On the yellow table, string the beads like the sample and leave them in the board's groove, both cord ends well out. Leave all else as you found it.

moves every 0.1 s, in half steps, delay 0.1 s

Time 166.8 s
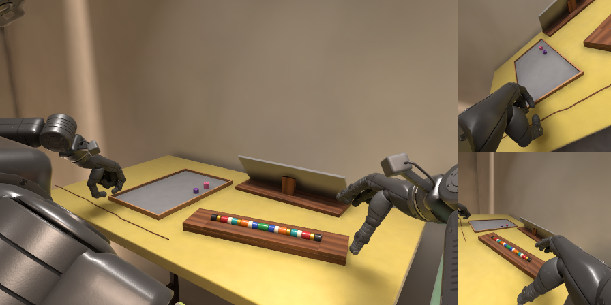C516 R552567382454581536511465593096t515488623i521606624m504606625r487607622l472604602e538573284 L419589459500600501445500417007t517469606i518437608m506457574r490460566l478461560e326539428

L599500418e609518559
L598504420
L594516422500502500500
L589530426
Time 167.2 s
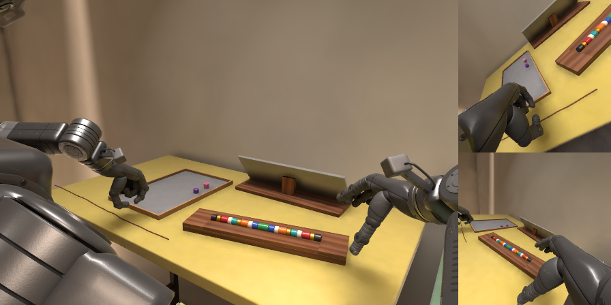C516 R552567382454581536511466593096t515488623i521606624m504606625r487607622l472604602e538573284 L439589443500600500444500417007t518469606i518437608m506457574r490460566l478461560e347543440

L574540438
L556540452e580526508
L531528473
L513514487
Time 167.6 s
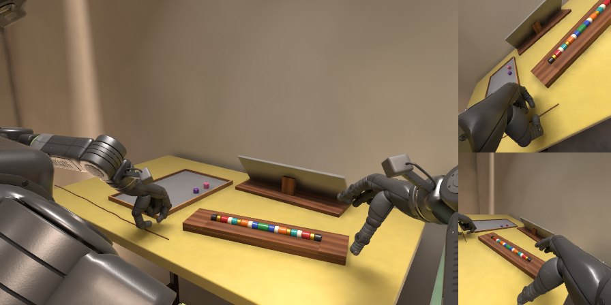C516 R552567382454581536511465593096t515488623i521606624m504606625r487607622l472604602e538573284 L455597430500600500443500418007t518469606i518437608m506457574r490460566l478461560e368550444

hold
hold
hold
hold
hold
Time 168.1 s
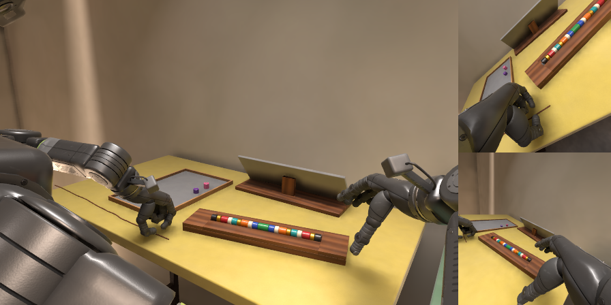C516 R552567382454581536511465593096t515488623i521606624m504606625r487607622l472604602e538573284 L457599429500600500443500418007t518469606i518437608m506457574r490460566l478461560e371551444

L497498501
hold
hold
L497498501
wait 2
L497508501500504500500
L496516502500508500500
L494516501498508499500
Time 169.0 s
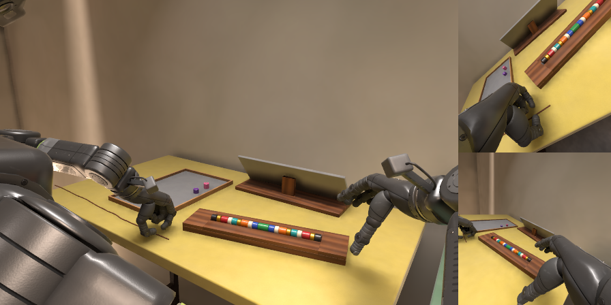C516 R552567382454581536511465593096t515488623i521606624m504606625r487607622l472604602e538573284 L456600429500600500442500418007t518469606i518437608m506457574r490460566l478461560e371551444

L494510501
hold
hold
L498500499i499499500
hold
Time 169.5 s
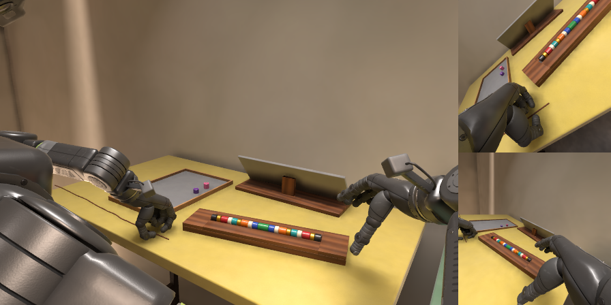C516 R552567382454581536511465593096t515488623i521606624m504606625r487607622l472604602e538573284 L456602429500600500440500420007t518469606i518437607m506457574r490460566l478461560e368552443

hold
L498500499500496500500t500495500i500504501
L498500499500492500500
L498500499500496500500i501505500
L498500499500504500500i501505500
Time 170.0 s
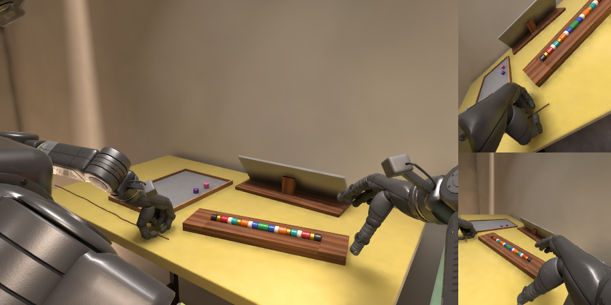C516 R552567382454581536511465593096t515488623i521606624m504606625r487607622l472604602e538573284 L456602429500600500442500418001t518465606i518440608m506457574r490460566l478461560e369552443

L496500500500506500500t500499500i501505500
Lt500499500i500504500
L498500499t500498500i500504500
Lt500497500i500504500
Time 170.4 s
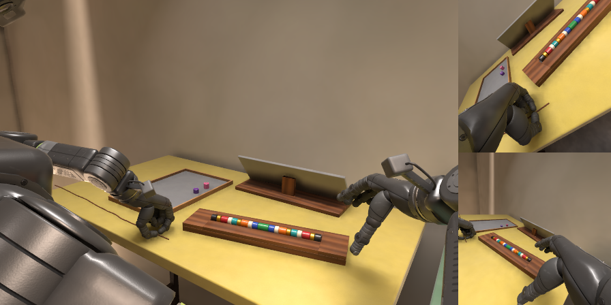C516 R552567382454581536511465593096t515488623i521606624m504606625r487607622l472604602e538573284 L456602429500600500440500420000t518463606i519446607m506457574r490460566l478461560e369552443

L498500499t500496500
Lt500496500i500504500
L500494500500498500500t500496500
L502486501500492500500t500495500i501504499
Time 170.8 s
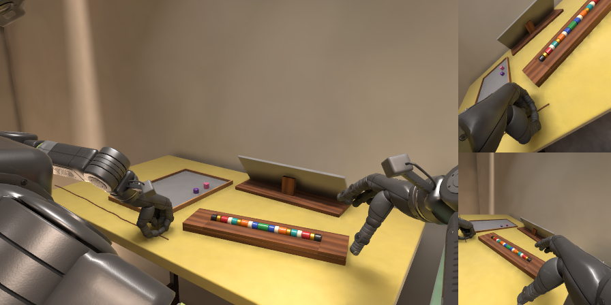C516 R552567382454581536511465593096t515488623i521606624m504606625r487607622l472604602e538573284 L456601429500600500440500420000t517461607i519448608m506457574r490460566l478461560e369552443

L508472503500482500500t500497498i500502499
L513462506500472500500t501495497i501505497m500500497r500500498l501499498
L516462508500468500500r500500497
L515468507500472500500t501495497m500500497l501500497
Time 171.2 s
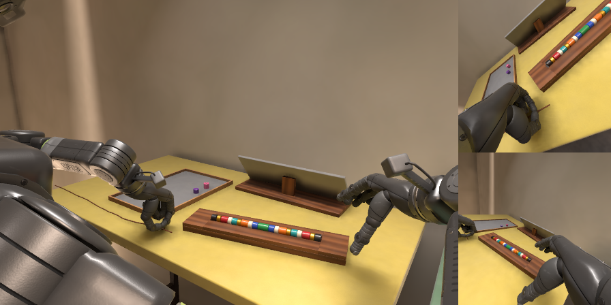C516 R552567382454581536511465593096t515488623i521606624m504606625r487607622l472604602e538573284 L458596430500600500452500412000t517460608i519448609m507457573r490460564l479461558e374551444

L508480503502482501500m500500497r500500497l500500498
Lm500500497r500500497l500500498
Lm500500497l500500498
L497498501m500500497r499499498l500499498
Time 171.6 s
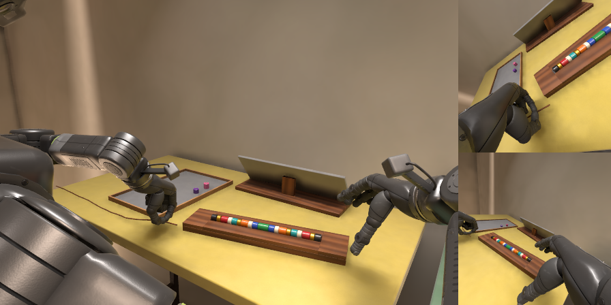C516 R552567382454581536511465593096t515488623i521606624m504606625r487607622l472604602e538573284 L460593431500600500462500408000t517460608i519448609m507456569r491460561l479460556e380551444

hold
Ll500499499
L506498509499498497500r500499499e503494502
L519498522499494494500
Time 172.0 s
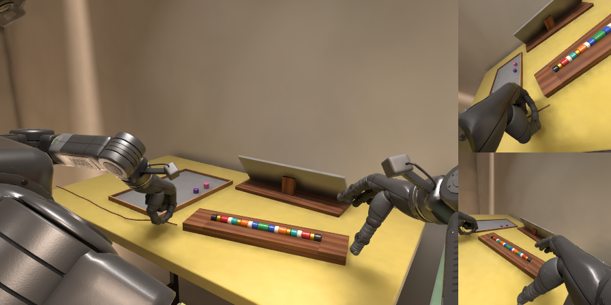C516 R552567382454581536511465593096t515488623i521606624m504606625r487607622l472604602e538573284 L460593431500600500462500408000t517460608i519448609m507456566r490459559l478459554e380550444

L535498534497492493500
L547498539497494493500
L552502542498496496500
L552504537
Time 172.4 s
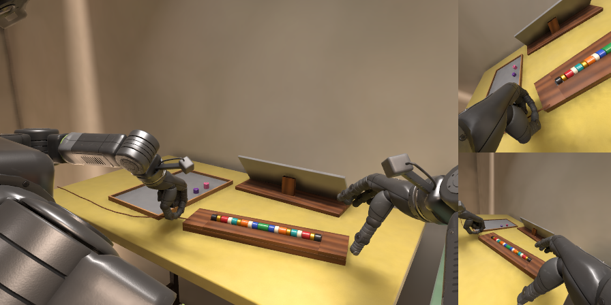C516 R552567382454581536511465593096t515488623i521606624m504606625r487607622l472604602e538573284 L468593437503600498466499406000t517460608i519448609m507456566r490458559l478459554e383550444

L544506532501498498500
L532506525e525496497
L524506515
L517502506
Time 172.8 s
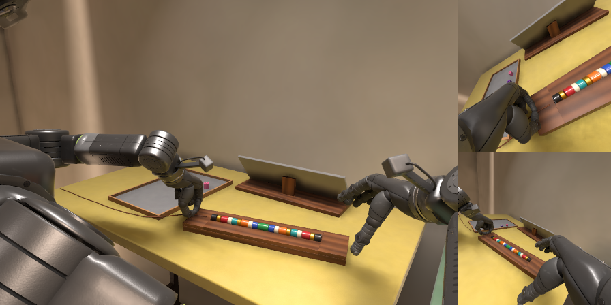C516 R552567382454581536511465593096t515488623i521606624m504606625r487607622l472604602e538573284 L476595444504600498467500406000t517460608i519448609m507456566r490458559l478459554e389551443

L515502498
L513500494
L517500492
L521498489
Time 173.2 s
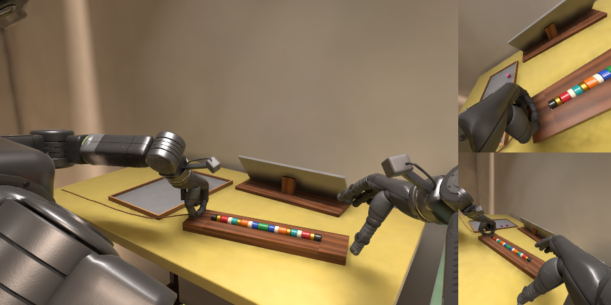C516 R552567382454581536511465593096t515488623i521606624m504606625r487607622l472604602e538573284 L480596444504600498467500406000t517460608i519448609m507456566r490458559l478459554e393551443

L524498489
L524498489
L515498491
hold
